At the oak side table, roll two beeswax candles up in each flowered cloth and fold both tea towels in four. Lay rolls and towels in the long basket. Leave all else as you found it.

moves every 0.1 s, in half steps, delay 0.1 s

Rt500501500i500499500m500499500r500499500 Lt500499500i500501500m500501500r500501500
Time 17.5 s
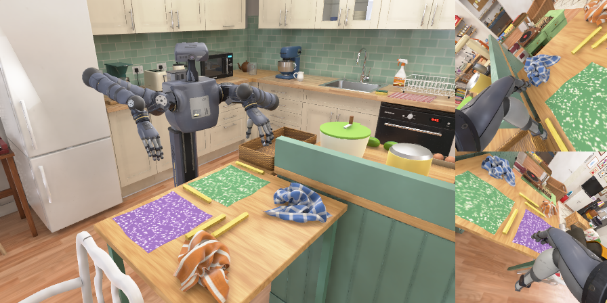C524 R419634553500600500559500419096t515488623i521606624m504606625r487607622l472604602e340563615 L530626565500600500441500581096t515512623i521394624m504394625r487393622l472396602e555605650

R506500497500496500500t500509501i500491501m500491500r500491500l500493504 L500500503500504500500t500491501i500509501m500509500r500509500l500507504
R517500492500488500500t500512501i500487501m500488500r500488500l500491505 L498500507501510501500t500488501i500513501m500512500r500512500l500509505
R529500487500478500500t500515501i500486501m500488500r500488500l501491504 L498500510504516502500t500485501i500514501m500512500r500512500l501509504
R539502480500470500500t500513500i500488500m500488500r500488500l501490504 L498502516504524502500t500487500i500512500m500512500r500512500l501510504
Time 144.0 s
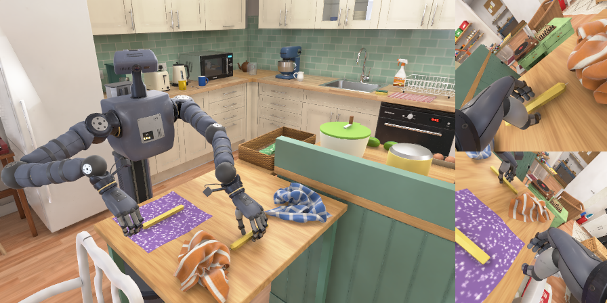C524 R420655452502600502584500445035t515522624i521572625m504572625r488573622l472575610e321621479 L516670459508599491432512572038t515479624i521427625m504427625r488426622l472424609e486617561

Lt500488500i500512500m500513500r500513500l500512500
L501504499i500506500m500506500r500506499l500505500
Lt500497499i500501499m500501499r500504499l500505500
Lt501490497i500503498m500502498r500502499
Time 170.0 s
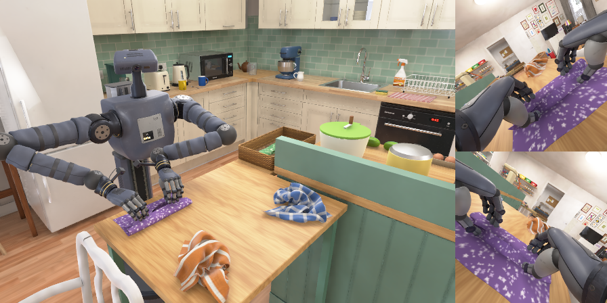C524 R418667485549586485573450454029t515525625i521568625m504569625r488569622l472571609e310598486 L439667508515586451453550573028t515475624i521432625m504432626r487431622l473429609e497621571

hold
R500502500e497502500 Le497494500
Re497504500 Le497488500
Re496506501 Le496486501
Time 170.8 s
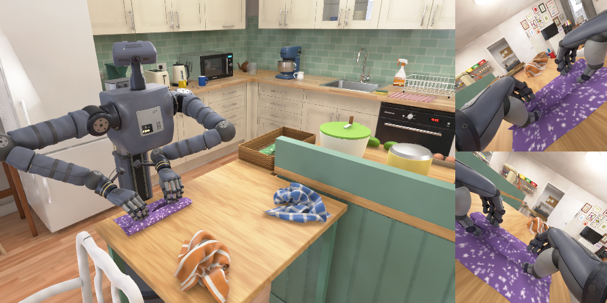C524 R418668485549586485573450453029t515525625i521568625m504569625r488569622l472571609e308599487 L439667508515586451453550573028t515475624i521432625m504432626r487431622l473429609e495616571

Re497502508 Le493482501
Re497500508 Le494482503
Re498498510 Le493482504
Re498498510 Le491482503
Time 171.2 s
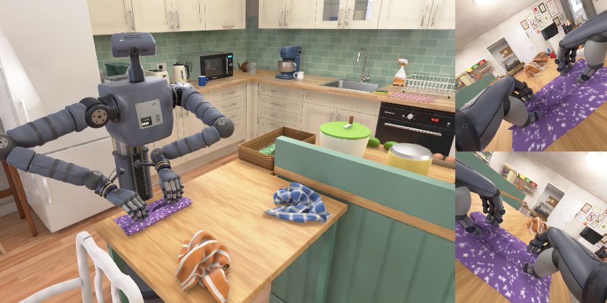C524 R418668485549586485573450454029t515525625i521568625m504569625r488569622l472571609e308599488 L439667508515586451453550573028t515475624i521432625m504432626r487431622l473429609e494613571

Re498498510 Le493484501
Re500496508 Le494486503
R500498500e500496506 Le496488501
Re500496506 L500498503e496492501
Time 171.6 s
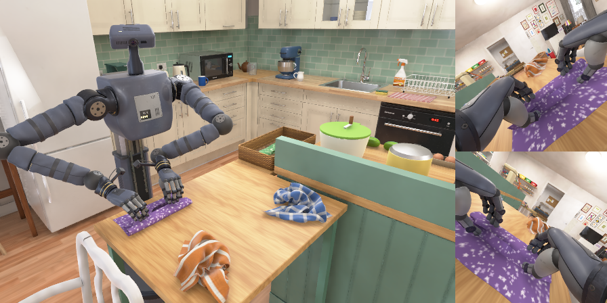C524 R418667485549586485573450454029t515525625i521568625m504569625r488569622l472571609e308599490 L439667508515586451453550573028t515475624i521432625m504432626r487431622l473429609e492610572

Le499494501
R500498500
hold
hold
hold
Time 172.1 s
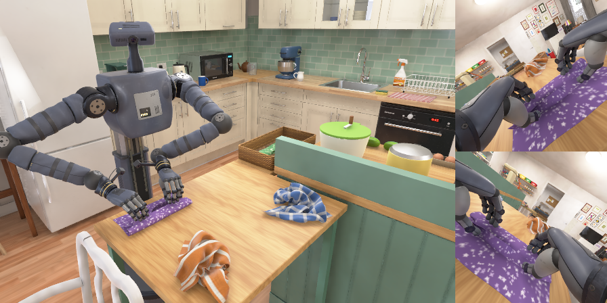C524 R418667485549586485573450454029t515525625i521568625m504569625r488569622l472571609e308599491 L439667509515586451453550573028t515475624i521432625m504432626r487431622l473429609e492608572

R497498503501500501500 L497498503e501508504
R494498508 L493498504501500501500e500516508
R490498512503500503500 L491500508504498504500e500518511
R488498514 L488500511506498503500e497520511
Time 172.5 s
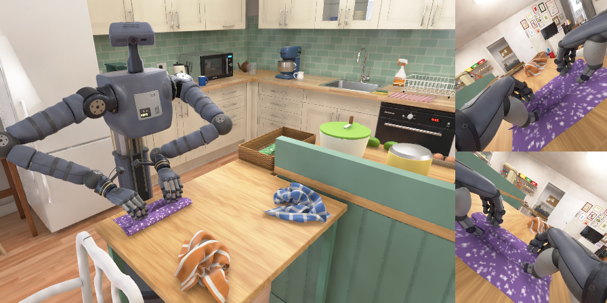C524 R417667486548587486574452453029t515525625i521568625m504569625r488569622l472571609e308597490 L438667510514587453452548573028t515475624i521432625m504432626r487431622l473429609e492611574

R487500515501502504500 L488500511504500502500e497520511
R485500514503502506500 L487500512503500503500e497520511
R485500514504500504500 L487498512503500503500e497520511
R485498514503500503500 L488498511504500504500e497518511
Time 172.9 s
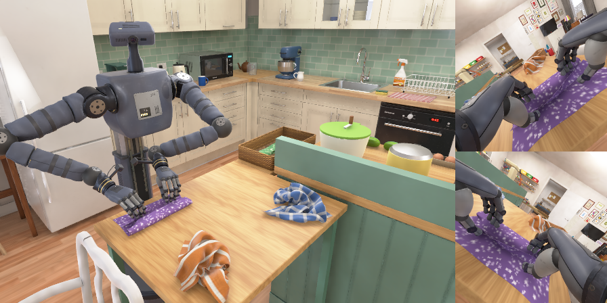C524 R414667489545588487575455451029t515525625i521568625m504569625r488569622l472571609e307595490 L436667512513588455451545574028t515475624i521432625m504432626r487431622l473429609e492614576

R487494512503500506500 L490494510506500503500e500516511
R488490511504500507500 L493488510506500503500e502512511
R493486507504500507500 L496486507507500504500e504512513
R496486504504500507500 L498488504e504510510
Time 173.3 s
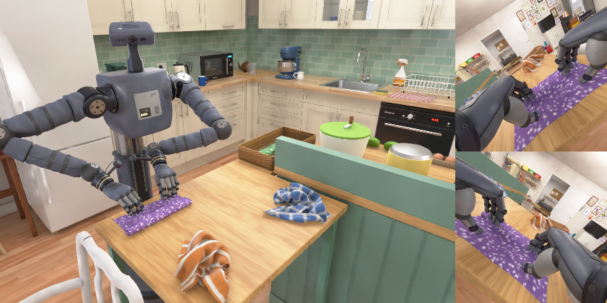C524 R411666492542590490576459450029t515525625i521568625m504569625r488569622l472571609e307590489 L433665514511590459450541576028t515475624i521432625m504432626r487431622l473429609e491618578

R497488503 L500490503503500503500e503504506
R497490500503498503500 L499490501503500503500
hold
R500498500500500500500
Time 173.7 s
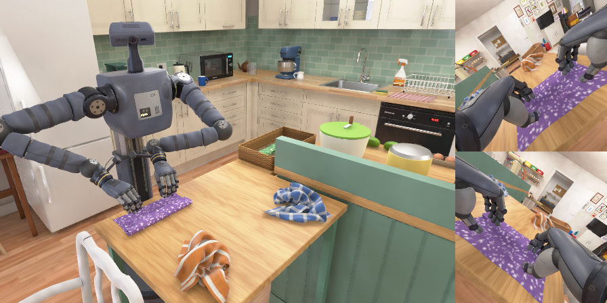C524 R410663492539592492578463450029t515525625i521568625m504569625r488569622l472571609e308585488 L433663515508592461449537577028t515475624i521432625m504432626r487431622l473429609e492619580

hold
hold
R504500496497500497500 L506500497497500497500
R509500492496500496500 L510500493493500496500
R513500490496500493500 L510500490493500496500
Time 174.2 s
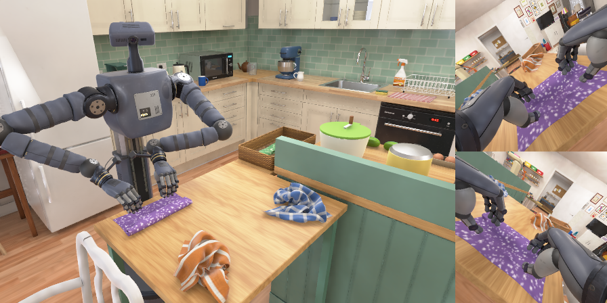C524 R411663492540591491578462450029t515525625i521568625m504569625r488569622l472571609e308586488 L434663515509591460449539577028t515475624i521432625m504432626r487431622l473429609e492619580

R513500490496500493500 L512500489493500496500
R510502490496500493500 L510500490493500496500
R510500490495500491500 L510502490493500496500
R510500490496500493500 L510502490493500496500
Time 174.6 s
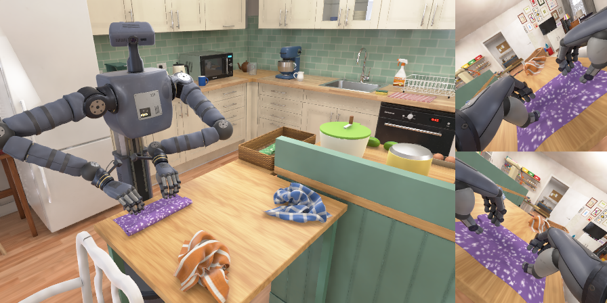C524 R414664489545588488575455452029t515525625i521568625m504569625r488569622l472571609e308591489 L436663512513588455451545575028t515475624i521432625m504432626r487431622l473429609e493619580

R510502490496500493500 L510502490493500496500e501508507
R512502492496500493500 L510502490493500496500e501514513
R512502492495500494500 L512502492495500494500e500514514
R510502490495500494500 L510502493495500494500
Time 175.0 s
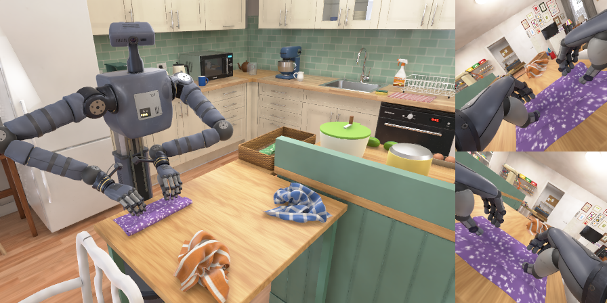C524 R416664487550586485573450453029t515525625i521568625m504569625r488569622l472571609e308595490 L439664509516585450453551572028t515475624i521432625m504432626r487431622l473429609e493621582

R509504492497500494500 L509504492494500497500
R509506492499500496500 L509506492496500498500
R509508492 L509508492
R506510495499500499500 L506512495499500499500
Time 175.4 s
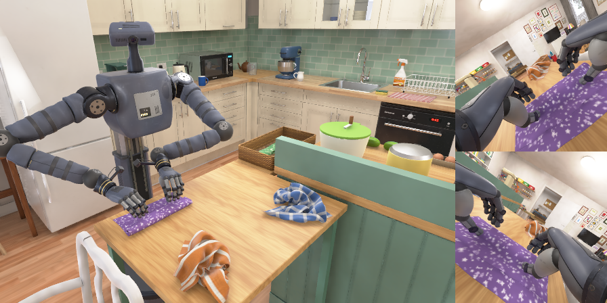C524 R419665485553583483571446455029t515525625i521568625m504569625r488569622l472571609e308598491 L441665507518583448454554570028t515475624i521432625m504432626r487431622l473429609e493621583

R503512497 L504512496
R506506497 L504504496
R507496493 L507494493
R510492490 L509490492
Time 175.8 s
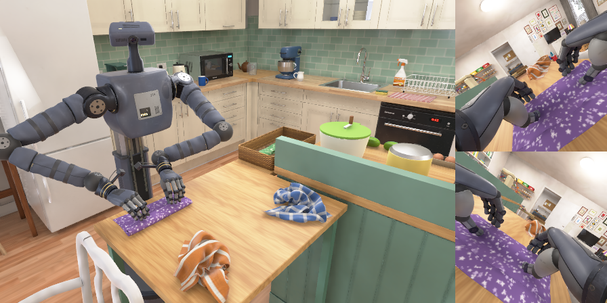C524 R420666484553583483571445455029t515525625i521568625m504569625r488569622l472571609e308600491 L442666506518583447454555570028t515475624i521432625m504432626r487431622l473429609e493621583

R510490490 L510490493
R509490492 L510490493
R509490492 L510492490e507488496
R510492490 L509492489e506488495
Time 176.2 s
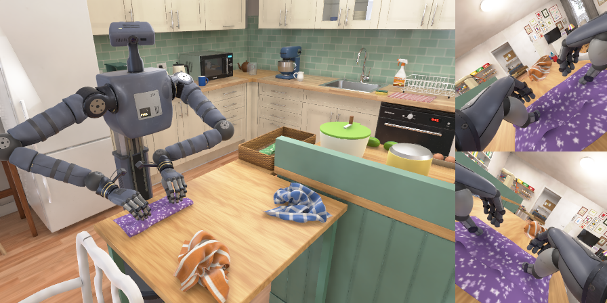C524 R422665482553583483571446455029t515525625i521568625m504569625r488569622l472571609e309600491 L444664504518583447454555570028t515475624i521432625m504432626r487431622l473429609e495619583

R510494490 L509494489e506490497
R510496490 L510494490
R510494490 L512496492
R513496490 L512498492
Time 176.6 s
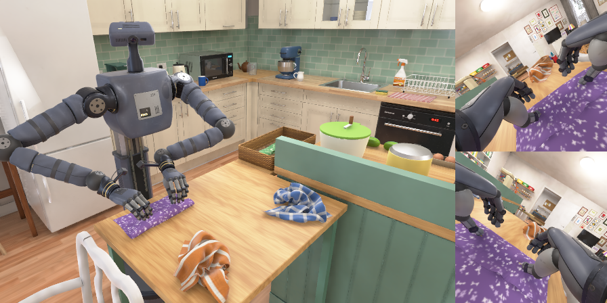C524 R424663480553583483571446455029t515525625i521568625m504569625r488569622l472571609e310601490 L446663502518583447454555570028t515475624i521432625m504432626r487431622l473429609e495618582

R513498490 L512498489
R512498489 L512500489
R509500489 L512500489
R512502489t500500499 L512500489
